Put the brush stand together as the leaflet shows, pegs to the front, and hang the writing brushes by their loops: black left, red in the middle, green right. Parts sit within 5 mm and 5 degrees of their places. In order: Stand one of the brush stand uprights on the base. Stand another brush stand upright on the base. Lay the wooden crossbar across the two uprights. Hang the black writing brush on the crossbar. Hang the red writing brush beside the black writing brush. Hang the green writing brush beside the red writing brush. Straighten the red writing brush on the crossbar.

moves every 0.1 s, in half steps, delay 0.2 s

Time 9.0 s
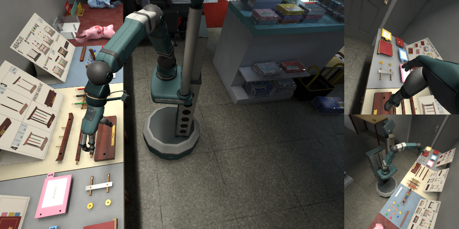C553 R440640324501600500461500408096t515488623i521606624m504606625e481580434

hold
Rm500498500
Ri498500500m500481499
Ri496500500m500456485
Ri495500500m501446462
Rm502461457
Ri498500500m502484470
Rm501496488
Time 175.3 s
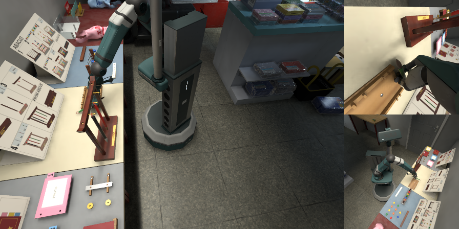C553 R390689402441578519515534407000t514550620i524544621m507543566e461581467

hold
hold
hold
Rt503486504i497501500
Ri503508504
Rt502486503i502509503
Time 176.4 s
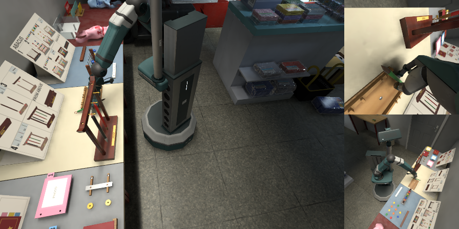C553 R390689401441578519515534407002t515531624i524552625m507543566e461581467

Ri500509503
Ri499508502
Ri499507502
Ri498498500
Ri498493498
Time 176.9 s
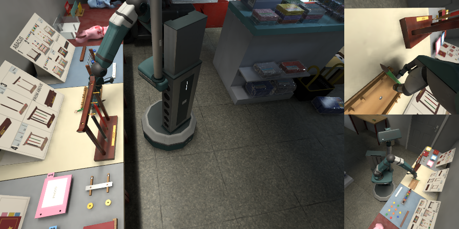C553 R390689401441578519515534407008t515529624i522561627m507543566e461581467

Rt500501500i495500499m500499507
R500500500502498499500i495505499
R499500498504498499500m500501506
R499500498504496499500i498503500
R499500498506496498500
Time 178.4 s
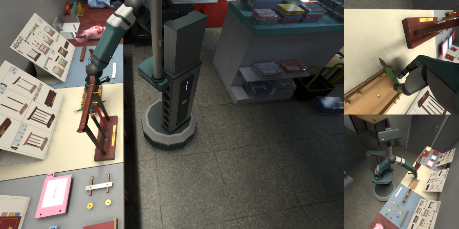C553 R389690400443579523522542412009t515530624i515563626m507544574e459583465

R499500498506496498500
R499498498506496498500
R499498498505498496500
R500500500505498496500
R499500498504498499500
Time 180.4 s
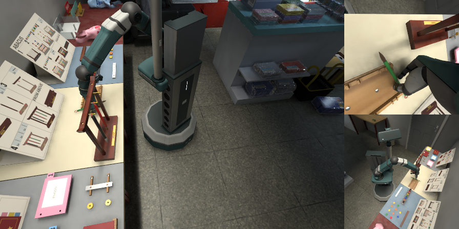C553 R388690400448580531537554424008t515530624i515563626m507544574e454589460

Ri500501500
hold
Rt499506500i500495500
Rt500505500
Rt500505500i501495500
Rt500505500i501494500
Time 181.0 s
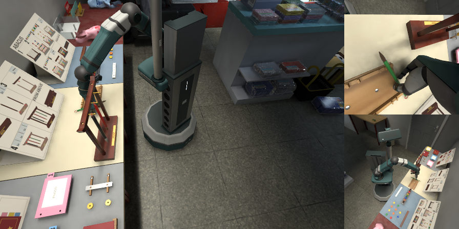C553 R388690400449580532538554425004t515533625i515560626m507544574e454589460

Rt500505500
Rt500501499i500498499
Rt501505498i501495498m500500499
Rt501508497i501492497m500500497
hold
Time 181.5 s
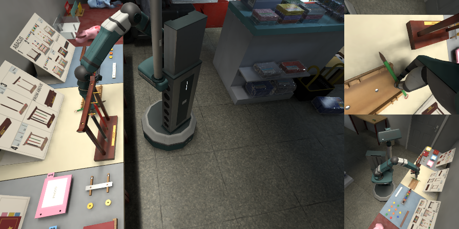C553 R388690400449580532538554425000t515536625i516556626m507544574e454589460

Ri501492497m500500497
Rm500500497
Rm500500497
Rm500500497
hold
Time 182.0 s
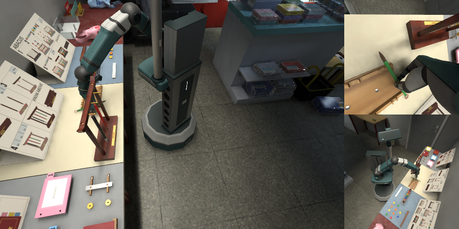C553 R388690400449580532538554425000t515537624i516555625m507544569e454589460

R500494500m500500497
R500490500
R500488500m500500497
R501488502
R500488500
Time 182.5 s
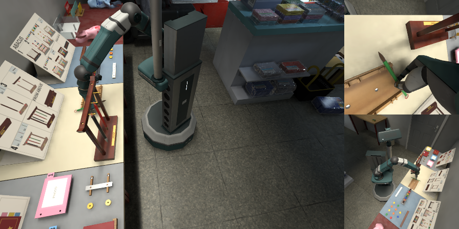C553 R388688400449580532538554425000t515537624i516555625m507544565e454588460

R500488500t501508498m500501499
R500492500
hold
hold
hold
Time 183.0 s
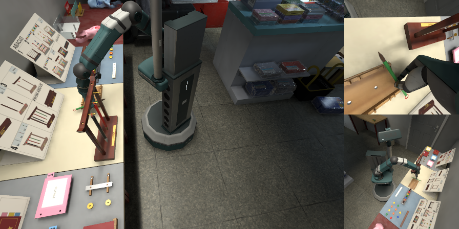C553 R388686400449580532538554425000t515537624i516555625m507545563e455588461

R500476503
R498450504497500503500
R493428511491498510500
R487422519484498518500
R481418527479498525500
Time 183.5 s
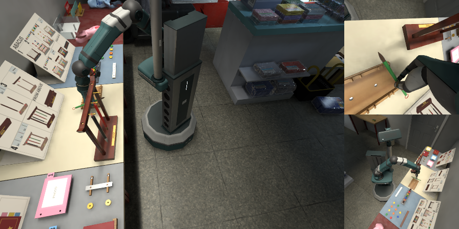C553 R388680400448579531537554424000t515537624i516555625m507545563e458584464

R479422531476498528500
R478424534476498530500
R478426534477500532500
R478426534478500534500
R478428534478500534500
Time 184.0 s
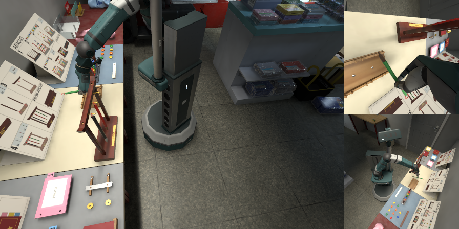C553 R382659407429569515526546415000t515537624i516555625m507545563e469572479

R478428534480500535500
R480430532480500535500
R478430534481502537500
R478430534483502535500
R478430534483502535500
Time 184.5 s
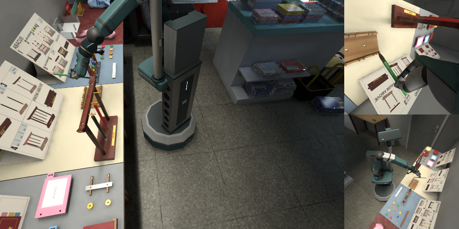C553 R376640414412547504514535407000t515537624i516555625m507545563e480567491

R480430532484504537500
R480430532484504537500
R478432534484504537500
R480432532485506538500
R480432532485506538500
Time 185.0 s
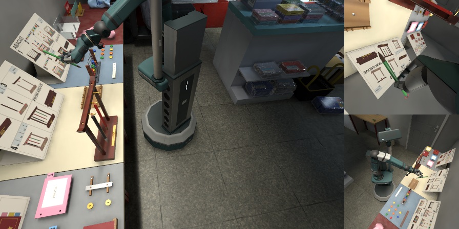C553 R371620422401517501503523403000t515537624i516555625m507545563e486566497

R480430532485506538500
R480434532487508537500
R480434532487508537500
R479434531488508539500
R480434529488508539500
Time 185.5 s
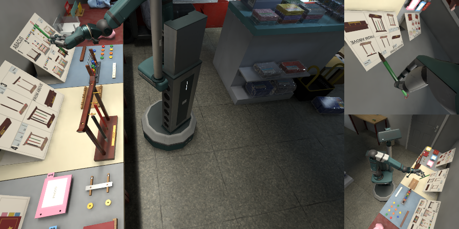C553 R366602430401485506492510401000t515537624i516555625m507545563e487566499

R480438529488510536500
R485448526490508529500
R488464517494506521500
R495482509
R498492504499502506500
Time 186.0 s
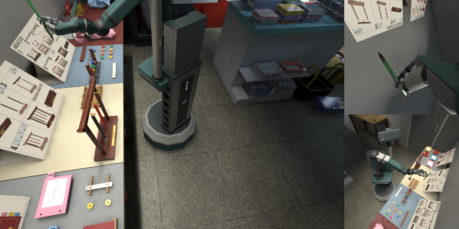C553 R362586437411458516484497401000t515537624i516555625m507545563e484566497

hold
hold
B500500499
R502500499 B496500498
B489500497
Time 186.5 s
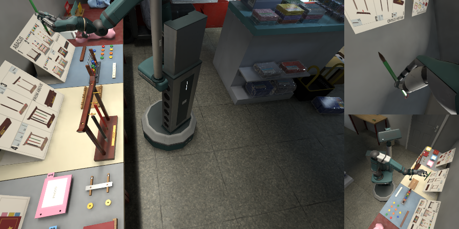C553 R362584438412455517483496402000t515537624i516555625m507545563e483566497

B481500498
B473500500
B465500501
B457499500
R502500499 B450499499
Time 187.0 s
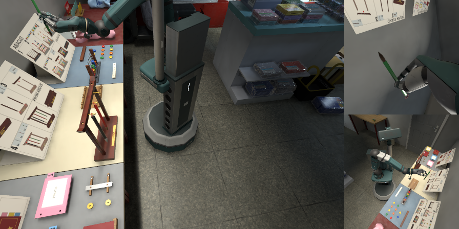C553 R366584436413455520480496402000t515537624i516555625m507545563e491566490

B444499495
B438499492
B434499490
B430499487
B428499485
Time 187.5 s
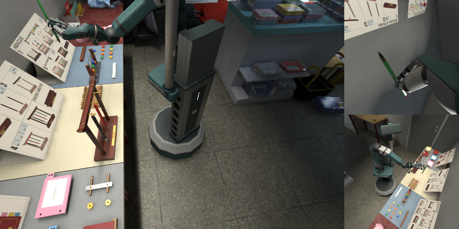C553 R383584420414455523477496403000t515537624i516555625m507545563e510566468

R500500500499500498500 B425499483
B424499482
B424500480
R500500503 B426500479
R498500504 B427500480
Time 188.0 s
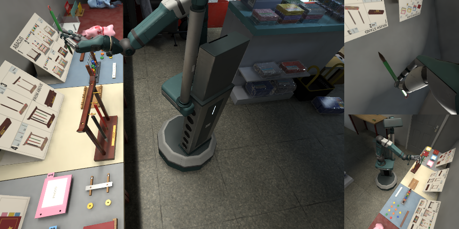C553 R405584398415455527472495404000t515537624i516555625m507545563e535566440

B430500482
B433500482
R500500500 B438500483
B443500484
B450500486
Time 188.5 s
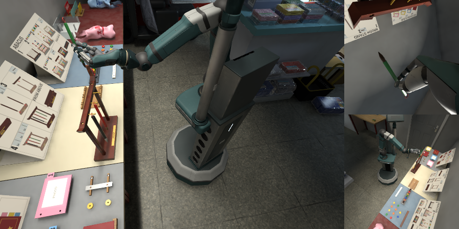C553 R424584379417456532466495406000t515537624i516555625m507545563e556566412

B457500488
B464500490
B471500492
B480500495
B488500497
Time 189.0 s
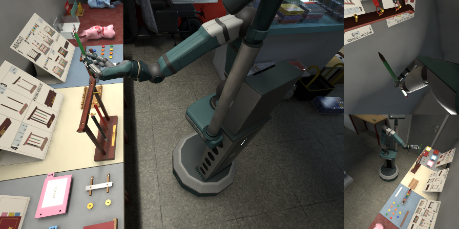C553 R435584365418455536462495408000t515537624i516555625m507545563e567566395

hold
hold
hold
hold
hold
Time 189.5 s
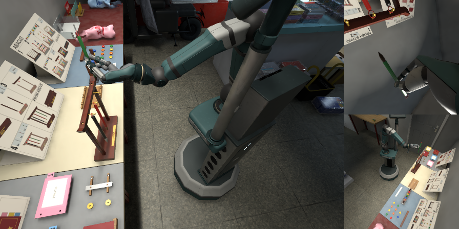C553 R437584364418456537461495408000t515537624i516555625m507545563e569566393

hold
hold
R504522502
R507548505
R508576506
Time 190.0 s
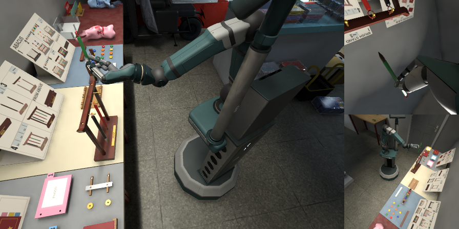C553 R437584363418455537461495408000t515537624i516555625m507545563e569566393

R506592508
R505604506
R502608509501502502500
R503610510
R503610510500502500500
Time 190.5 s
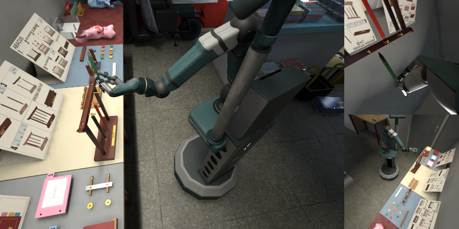C553 R439606364418456537461495408000t515537624i516555625m507545563e557569389

R502608509
R501608507500502500500
R498604507
R494596505
R481568503500502500500
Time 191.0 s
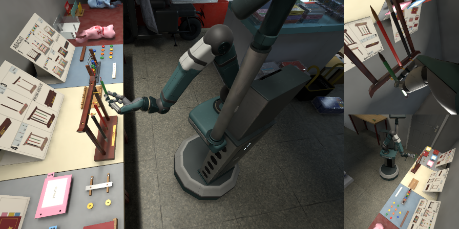C553 R440634366419455538460496409000t515537624i516555625m507545563e536579384

R474542500
R480516498
hold
R500500500
hold
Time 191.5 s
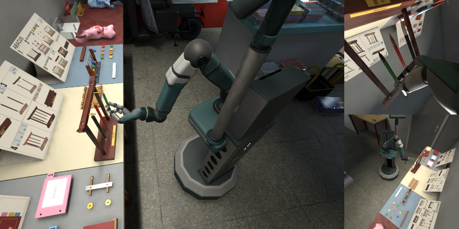C553 R435647367419455539459495409000t515537624i516555625m507545563e526587381

hold
R496498498
R492498499
R489498499t500509497i501494498
R489498499
R489498499
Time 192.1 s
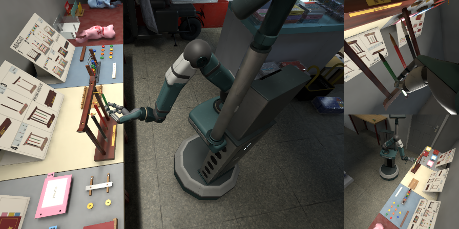C553 R434647367419455539459496409000t515537624i516555625m507545563e526587381

R489498499t501504499i501495499
R487500497
R490500498t500500502i500499501m499498511
R494500499500500500500
Rt500500501i500499500
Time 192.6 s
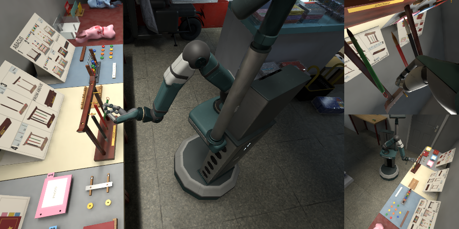C553 R431647366419455539459495409000t515541623i517552625m507545564e525588381

Rt501505498i501493498m500501502
Ri501494498m500500497
hold
Rm500500497
Rm500500498
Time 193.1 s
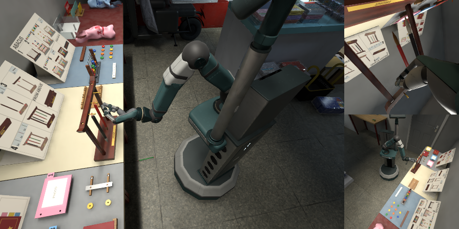C553 R431647366419455539459495409000t515541624i517551626m506543572e525588381

Rm500501498
Rt501504499
Ri501496499
hold
hold
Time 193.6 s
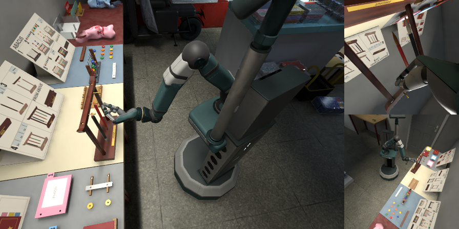C553 R431647366419455539459495409000t515541624i517552626m506544569e525588381

hold
hold
Rt500504498
hold
hold
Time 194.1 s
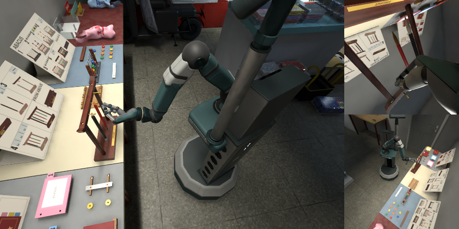C553 R431647366419455539459495409000t515541624i517552626m506544569e525588381

Rt500503499i500497499
hold
Rt501503499
hold
hold
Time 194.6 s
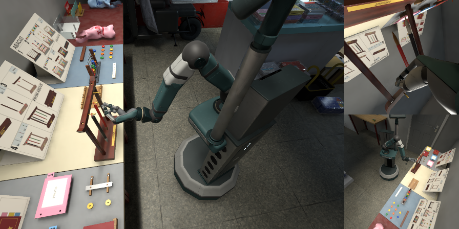C553 R431647366419455539459495409000t514540624i517551626m506544569e525588381

hold
hold
hold
hold
hold
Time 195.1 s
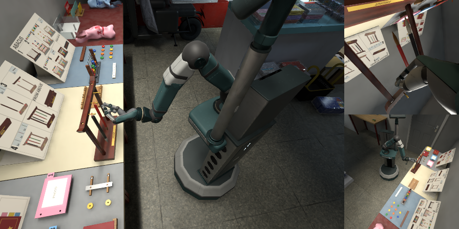C553 R431647366419455539459495409000t515540624i517551626m506544569e525588381

hold
hold
R521500503i501498499
R545500507t500500499i500501500m500500501
R560502515504500492500t500493500i499509501m500499503
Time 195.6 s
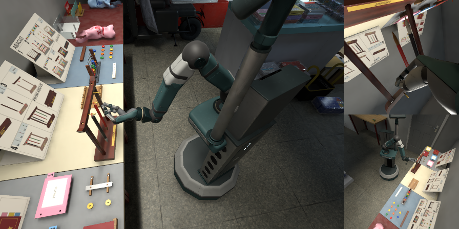C553 R431647366419455539459495409000t515540624i517551626m506544569e525588381

R560506523506502482500t500488500i498514500m500499505
R551508527508504472500
R541510528510504465500
R536512530511504463500i499503500m500500501
R536514530511504463500
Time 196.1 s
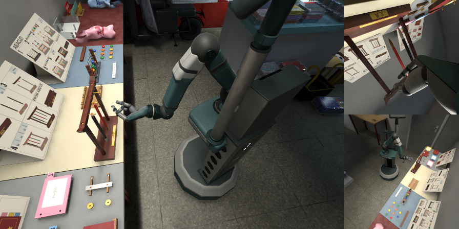C553 R445648370414466538458506410010t515529624i516564626m506543574e538578385

R536514530511504463500t500500501
R534512529512504461500
R534512529512504461500t500501500
R535512526511504463500
R535514526509504461500
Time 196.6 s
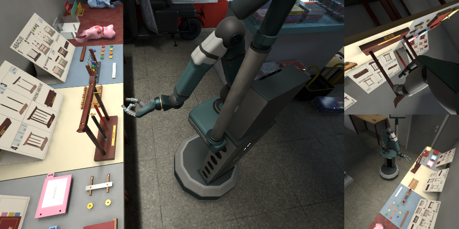C553 R454653377408491539460529413011t515528625i515566626m506543574e558568391

R535512526509504461500
R536512525509504461500
R535514523509504461500
R534514522508504460500
R534514522508504460500
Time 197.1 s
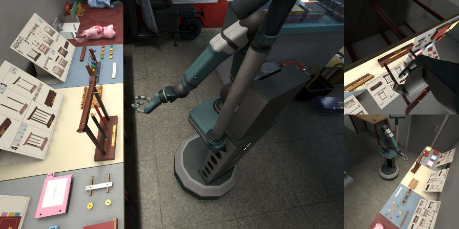C553 R463657384411518542471548417011t515529624i515566626m506543574e576565395

R534512522508504462500
R534514522508502462500
R534514522508502460500
R535514520508502460500
R534514519506502461500
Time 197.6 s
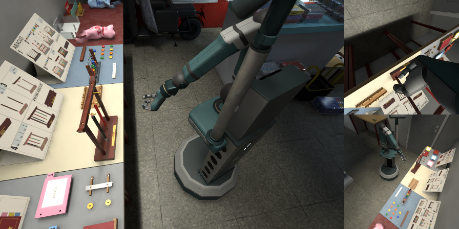C553 R472662389422543546488561422011t515529624i515566626m506543574e583565397

R530514517506502464500
R523512515504502471500
R517506512503502479500
R511502507501502489500
hold
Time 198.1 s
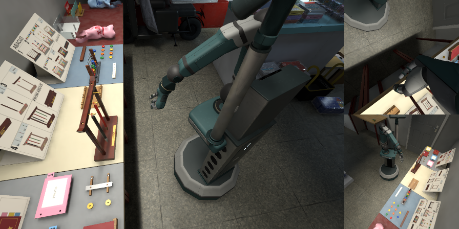C553 R480666393439562549506566425011t515529624i515566626m506543574e581565396

hold
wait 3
Rt500496501i499506501
Rt500484503i499520503
Rt500470501i500530500
Rt501467498i501532495
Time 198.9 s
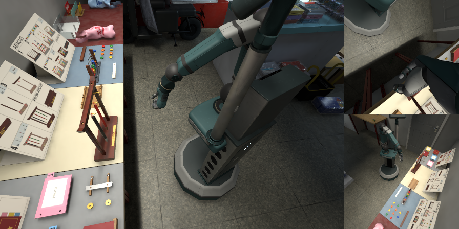C553 R482666394441564550508566425015t515526625i515570627m506543574e581565396

Rt500475496
Rt500486497
Ri500507498
hold
hold
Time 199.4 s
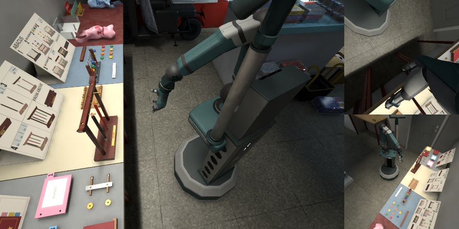C553 R481666394441564550508566425069t515488623i515602625m506543574e581565396

R500504500
R500508500i501500500e500508500
R500514500i501500500e500516500
R500520500i500501500e500524500
R500528500e500530500
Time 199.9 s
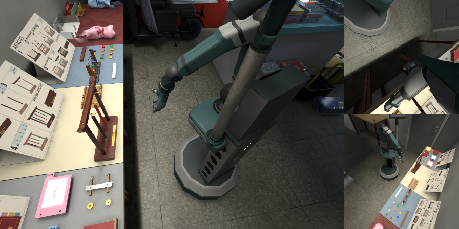C553 R481667394441564550508566425071t515487623i516604624m506543574e581567396

R500536500e500538500
R500542500e500542500
R500546500e497544500
R500552500e494544499
R500554500e494544499
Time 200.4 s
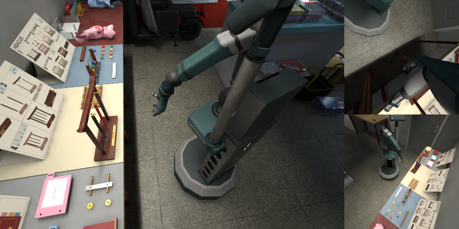C553 R481676394441564550508566425072t515487623i516606624m506543574e581576396

R500550500e497544500
R501544502e500544500
R501540502e503544500
R500542500e503544500
R500544500e500546500
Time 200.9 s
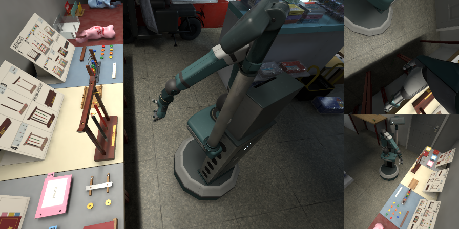C553 R481689394441564550508566425072t515487623i515606624m506543574e580587396

R500544500e500544500
R500546500e500544500
R500544500e500544500
R502544499e500544500
R502542499e500542500
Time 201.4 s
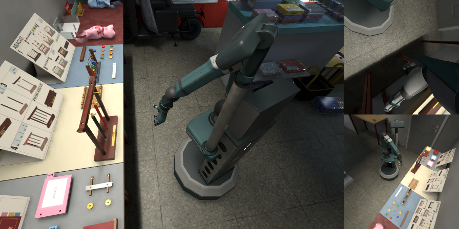C553 R481701394441564550508566425072t515487623i515606624m506543574e580599396

R500542500e500542500
R500542500e500542500
R500542500e500542500
R500542500e500542500
R500540500e500544500
